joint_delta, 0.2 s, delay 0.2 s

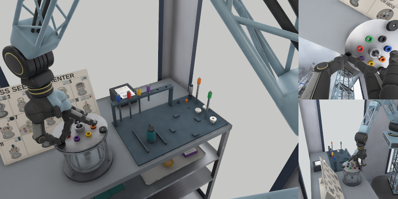R joints -40 38 11 102 -9 42 104, 506 503 212, -1 0 -100, 66 -75 -1, 0, tips 0 -12 175, 30 120 161, 0 8 178, -30 116 164. Torso joints 647. Camera 2 285 690, 81 -12 -58, -16 -99 -1

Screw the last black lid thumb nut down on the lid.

R415496387502600495884500t500500500i500500500m500498500r500505495
